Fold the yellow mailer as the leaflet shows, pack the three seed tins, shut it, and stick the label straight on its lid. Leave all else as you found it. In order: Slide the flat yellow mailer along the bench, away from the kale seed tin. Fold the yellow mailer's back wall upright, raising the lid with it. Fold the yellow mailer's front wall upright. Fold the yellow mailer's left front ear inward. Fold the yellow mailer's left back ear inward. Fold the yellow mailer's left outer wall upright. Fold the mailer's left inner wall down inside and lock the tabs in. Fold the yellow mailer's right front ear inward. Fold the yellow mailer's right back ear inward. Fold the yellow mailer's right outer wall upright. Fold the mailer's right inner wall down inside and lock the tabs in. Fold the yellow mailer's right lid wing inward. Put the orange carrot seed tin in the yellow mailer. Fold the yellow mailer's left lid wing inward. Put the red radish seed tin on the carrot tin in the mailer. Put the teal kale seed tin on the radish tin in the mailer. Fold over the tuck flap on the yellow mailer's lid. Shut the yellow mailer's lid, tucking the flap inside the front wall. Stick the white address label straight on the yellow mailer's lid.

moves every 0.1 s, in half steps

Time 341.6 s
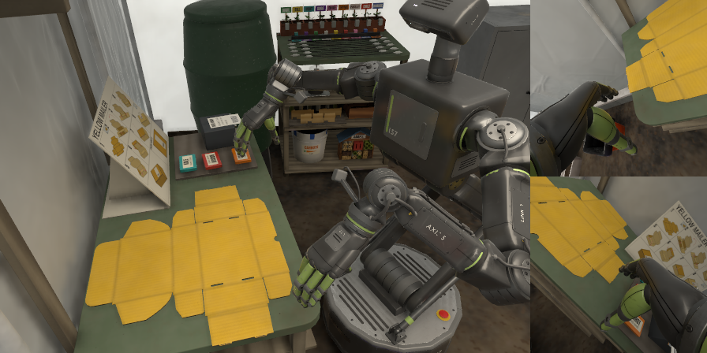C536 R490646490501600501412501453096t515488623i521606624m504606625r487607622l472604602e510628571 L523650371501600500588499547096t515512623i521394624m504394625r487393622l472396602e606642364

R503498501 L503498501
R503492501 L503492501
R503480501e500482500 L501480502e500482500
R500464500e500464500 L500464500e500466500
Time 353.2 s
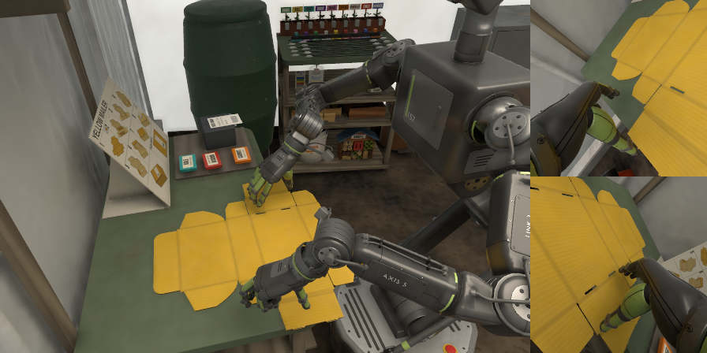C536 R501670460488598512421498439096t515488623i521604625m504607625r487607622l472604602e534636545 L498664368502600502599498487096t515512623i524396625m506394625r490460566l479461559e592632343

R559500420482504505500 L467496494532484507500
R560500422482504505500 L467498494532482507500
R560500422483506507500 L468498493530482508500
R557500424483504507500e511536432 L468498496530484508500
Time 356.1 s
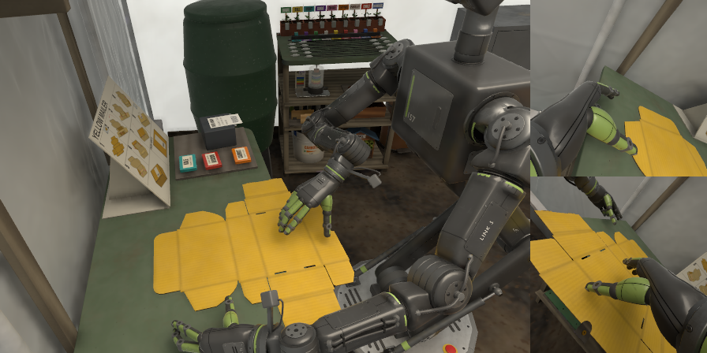C536 R521670431481598492418480446072t576544610i524630610m504633618r486623615l470606601e537649521 L461669365451534580585498553096t515512623i524396625m506394625r490460566l479461559e576648367

Rt489574457m500527482r496525482l489518483
Rm501513489
Rt484517490i501505495m501507493r499510490l496507492
Rt492505497i500504495l499503496
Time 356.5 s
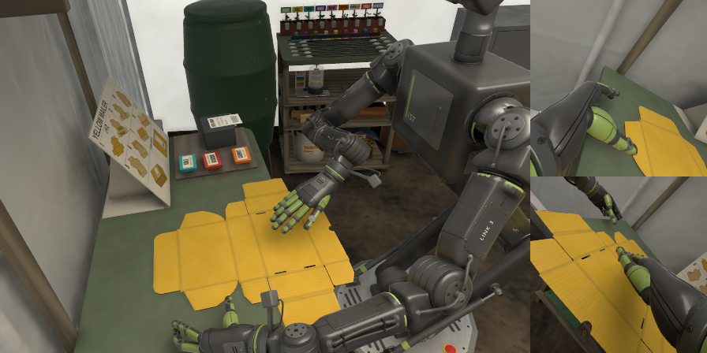C536 R521670431481598492418480446029t558602575i527640601m505652603r483644599l461621588e537649521 L461669365451534580585498553096t515512623i524396625m506394625r490460566l479461559e576648367

R500506500498500501500
R502524492493502507500t498501500i500503496
R503546483487502516500i500503496
R502566474483502524500
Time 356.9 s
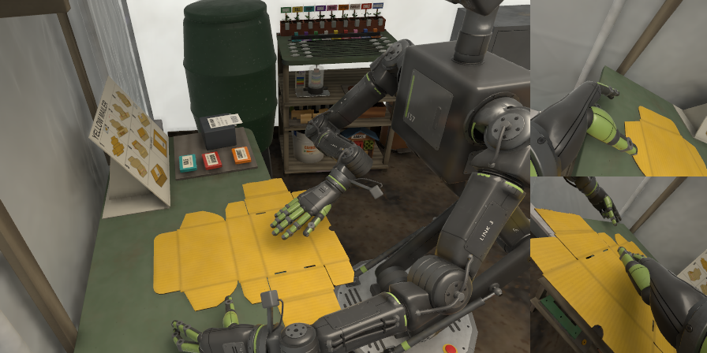C536 R521677428473595486420470448028t556604575i526640601m505653602r483645598l461621588e540653522 L461669365451534580585498553096t515512623i524396625m506394625r490460566l479461559e576648367

R501578470479504526500e544536504
R503578469478504525500e543532495
R500566476482502523500e536528492
R498544487489500522500e525518495
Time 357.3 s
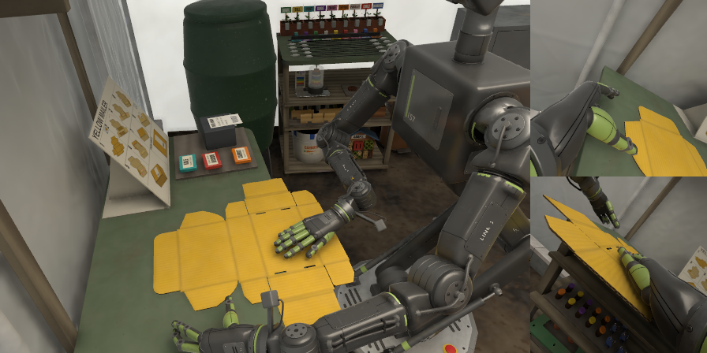C536 R520693421456586474426449456028t556604575i526640601m505653602r483645598l461621588e549660522 L462669365451534580585498553096t515512623i524396625m506394625r490460566l479461559e576648367

R495524496493500522500
R490516500495500528500t500500499
R486514500494500533500i502502497
R484512499493500536500i502502497
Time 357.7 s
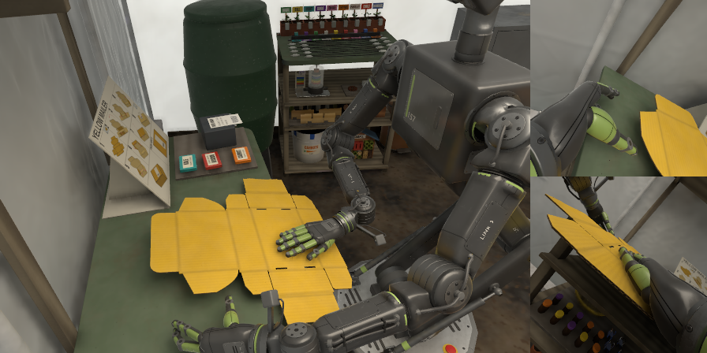C536 R517694420438572469440431459028t554604574i526642599m505653602r483645598l461622587e553662521 L462669365451535580585498553096t515512623i524396625m506394625r490460566l479461559e576648367

R484512499494500533500t501500500i502502497
R488508501495500525500t500500501i501502496l499501497
R491506501499502516500t500500501i502502496l499501497 L500498507
R494504502500502507500t501500500i502502496 L497496524
